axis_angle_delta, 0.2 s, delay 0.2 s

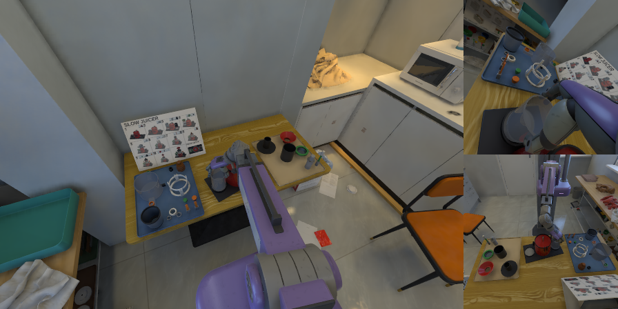R 596 12 846, 0 0 -100, 46 89 -1, 73, tips 15 4 122, 24 94 122, 6 90 123, -8 29 64, -17 32 56. Base. Head -20 49. Camera 29 144 1672, 62 -23 -75, -35 -94 0

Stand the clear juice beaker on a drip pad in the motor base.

position: -0.2 0.1 -1.0; gripper: 5.9; thumb: 0.2 3.2 -0.5; index: -0.1 -1.3 0.2; middle: 0.0 -1.7 -0.2; ring: 0.0 0.0 -0.1; little: 0.0 0.0 0.1
base: 0.0 0.0 0.0
